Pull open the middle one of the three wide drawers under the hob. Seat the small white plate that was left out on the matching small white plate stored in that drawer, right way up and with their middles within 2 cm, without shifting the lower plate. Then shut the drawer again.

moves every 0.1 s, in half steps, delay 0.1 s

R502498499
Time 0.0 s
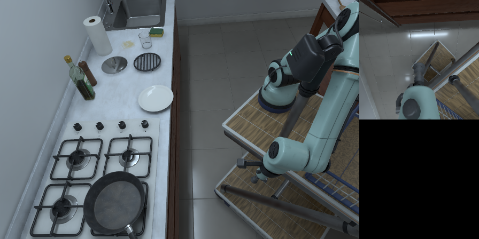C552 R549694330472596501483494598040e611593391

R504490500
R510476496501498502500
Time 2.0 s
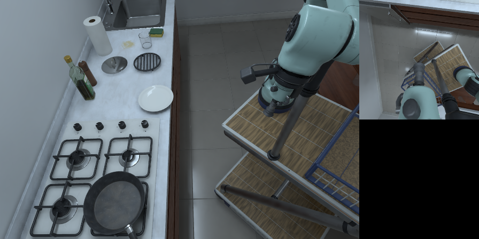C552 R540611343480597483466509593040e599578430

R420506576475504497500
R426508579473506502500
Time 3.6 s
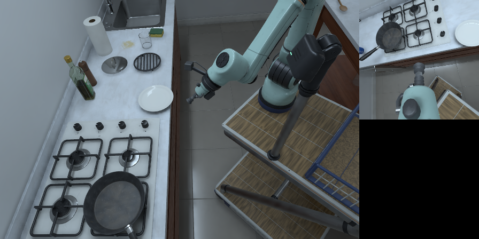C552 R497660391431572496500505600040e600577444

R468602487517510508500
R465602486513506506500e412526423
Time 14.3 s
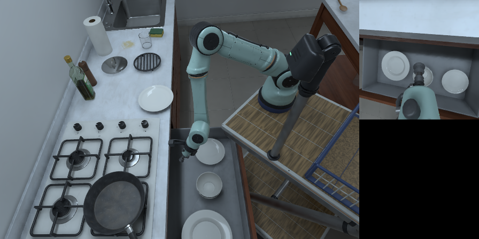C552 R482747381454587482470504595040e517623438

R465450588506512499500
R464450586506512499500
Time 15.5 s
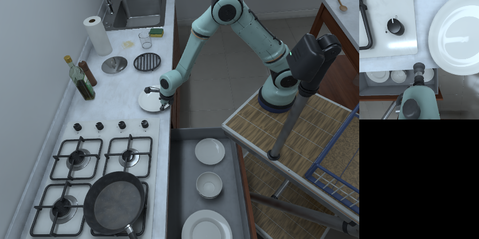C552 R460726443468595497488499599040e533604449

R469512597503510475500
R469524590502510473500
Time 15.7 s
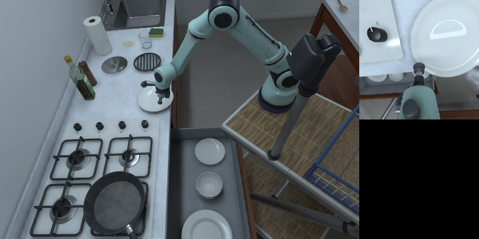C552 R456726454476597499493499600040e530607445

R472534569500508474500
R477536543500506477500
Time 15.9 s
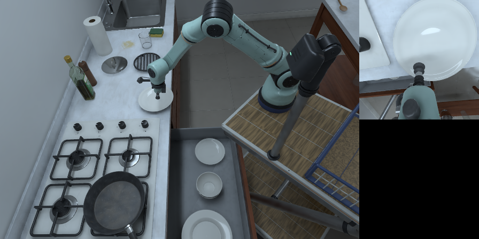C552 R453729465486599500496499600040e524613443

R485530521499504484500
R491520508499502491500
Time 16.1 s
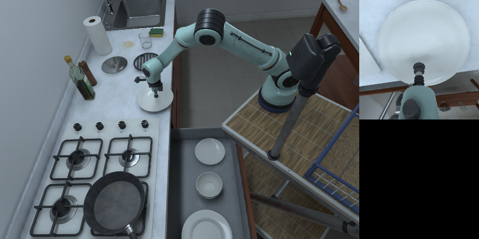C552 R449734470497600500499500600040e517623443

R498508504500500496500
R502500499
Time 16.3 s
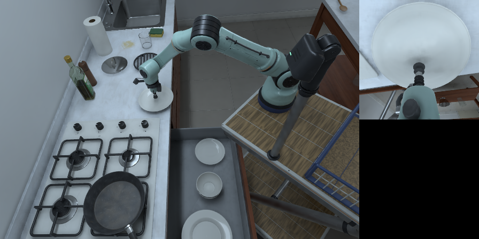C552 R448736471500600500499500600040e515625443

hold
hold
hold
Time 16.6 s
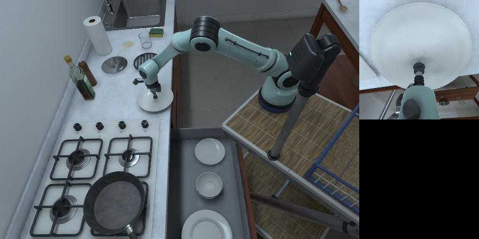C552 R448736471500600500499500600040e515625443

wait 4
R503500498501500502460
R503504501
R503506501500500500500e496508493
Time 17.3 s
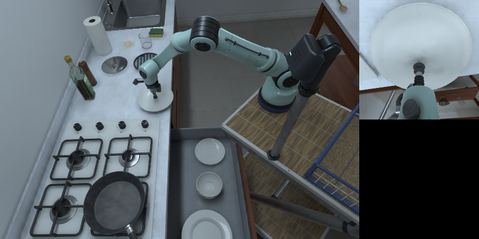C552 R448737471500600500499500600040e515625443

R504508502e494510490
R503510501e495510492
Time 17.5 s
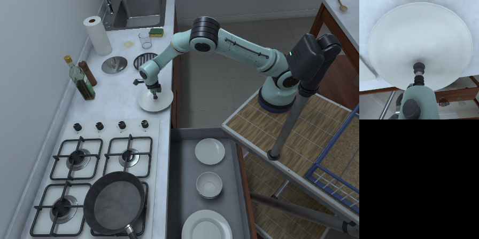C552 R448738471500600500499500600000e515626443

R503508501e494510494
R503508501e495508496
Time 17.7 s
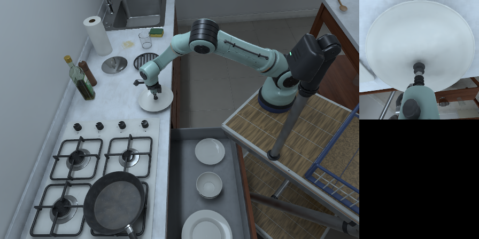C552 R448739471500600500499500600000e514627442

R503508501
R502508499
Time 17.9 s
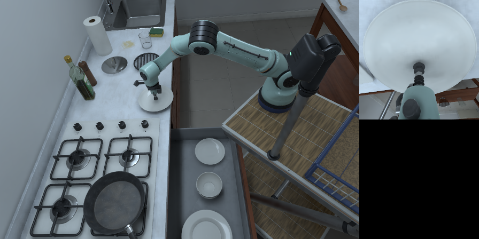C552 R448740471500600500499500600000e514628441

R502508499
R502508499
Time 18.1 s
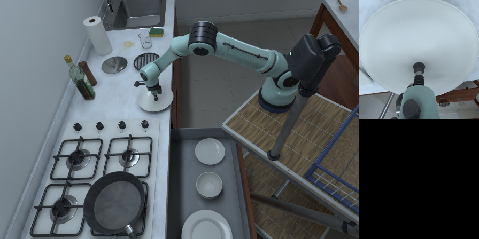C552 R449741472500600500499500600000e513629441

R502498499
hold
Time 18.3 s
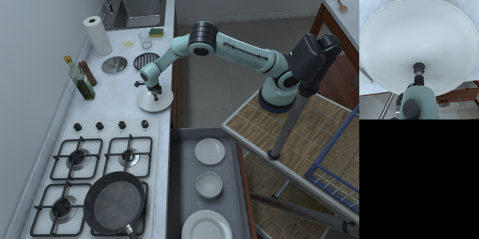C552 R449741471500600500499500600000e513629441

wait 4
R503488501
R509476499
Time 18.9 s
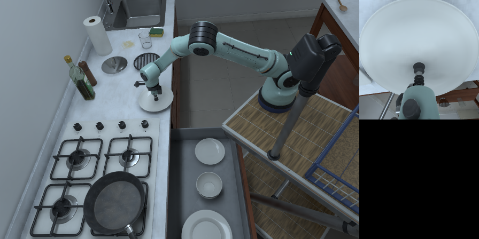C552 R449741471500600500499500600000e513629441

R527464495500498500500
R548454494500496500500
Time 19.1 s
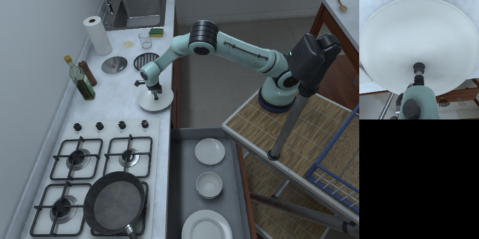C552 R449739472500600500499500600000e514627441

R575458491500494500500
R594470489500494500500
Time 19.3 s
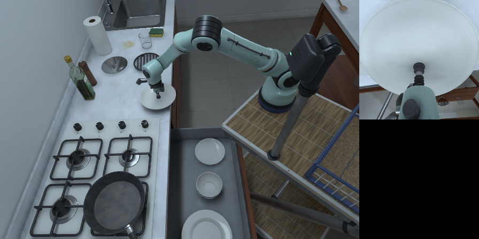C552 R454735471500600500497500600000e518621440

R605482487500494500500
R608494487499492498500
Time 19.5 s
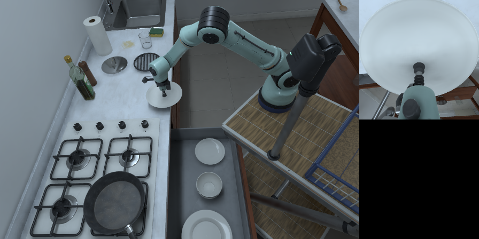C552 R464732470499600500495500600000e524614441

R605508484501490497500
R603522483502490499500
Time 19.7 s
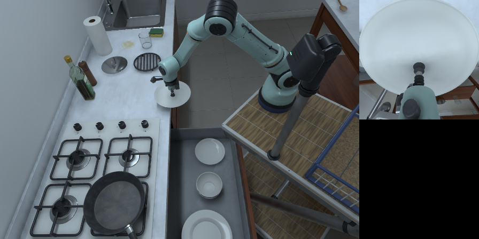C552 R479732468500600500491500600000e531605443

R594540481500490500500
R583556479500488500500
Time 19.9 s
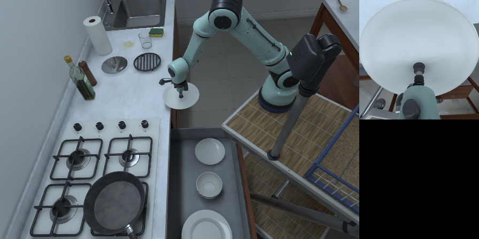C552 R487734466500600501488499599000e533604445

R564574474500488500500
R550586471500490500500
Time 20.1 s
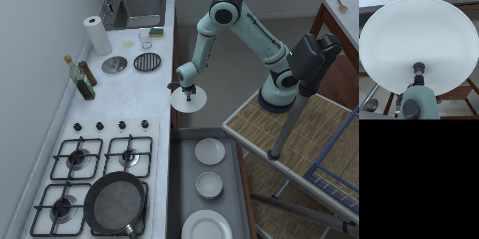C552 R496741464500600501484499599000e533604451

R537590465500490500500
R527590460498490501500
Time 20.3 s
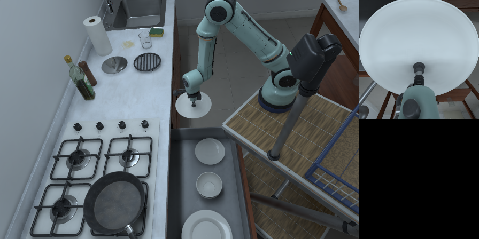C552 R502751461500600501480499598000e529610462

R522590456498490501500e446598562
R520590452500492500500e445602537
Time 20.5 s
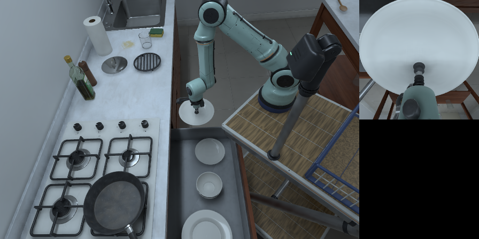C552 R505761457500600501476499597000e523619472

R519588448500492500500e447604521
R522588449500492500500
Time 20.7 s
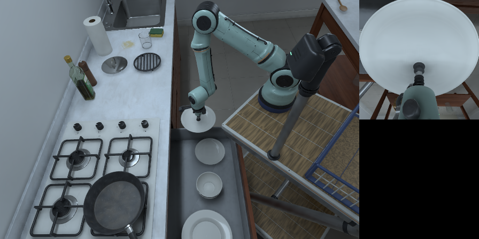C552 R507771451500600501473499596000e517631476

R522588451500490500500
R523590453500492500500
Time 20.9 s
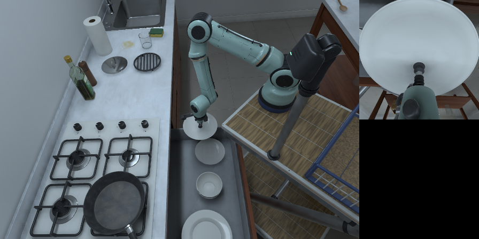C552 R509782446500600501470499595000e512643477

R525592461498492501500
R528594469498492501500
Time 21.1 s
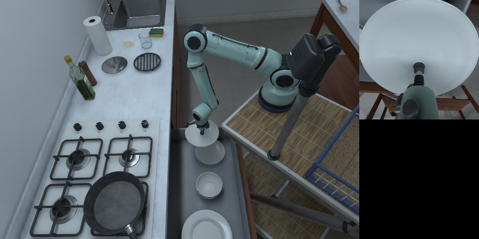C552 R511792441500600501466500594000e507655477

R529596482500492500500
R530596491500492500500e501618521
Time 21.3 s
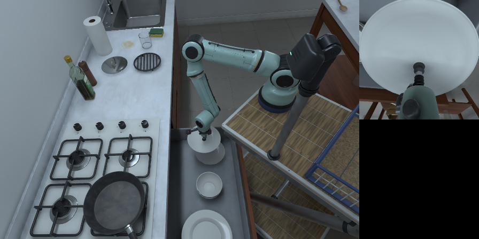C552 R515806437500600500463500593000e504674477

R527590502500494500500e512612530
R524584509500494500500e514596522
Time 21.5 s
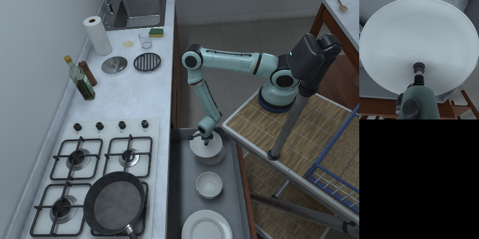C552 R517814436500600500460500592000e505681479

R520572509e515578512
R516562511e515566509
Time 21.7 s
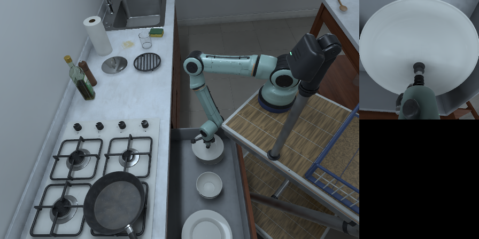C552 R520824437501600500458500591000e506692481

R514558510501498502500e514560508
R511554510e515554505
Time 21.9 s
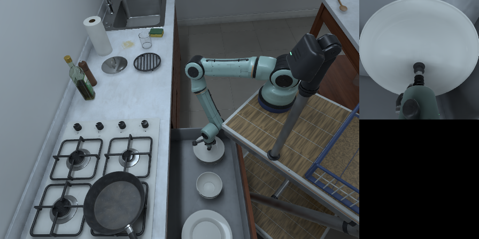C552 R522831438501600500458500591000e508700483

R507540507e511540503
R505524504e508524502
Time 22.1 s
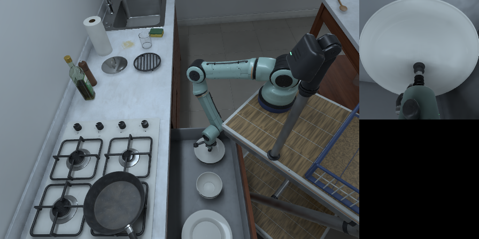C552 R523838439500600501457499590000e509706483

R503510501e504512502
Re501502502
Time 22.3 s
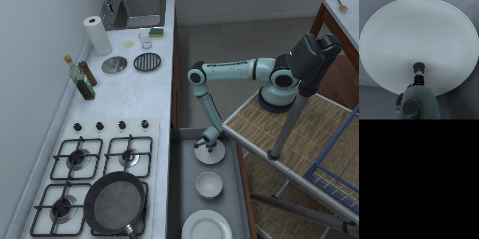C552 R523841440500600500457500590000e510709483

hold
hold
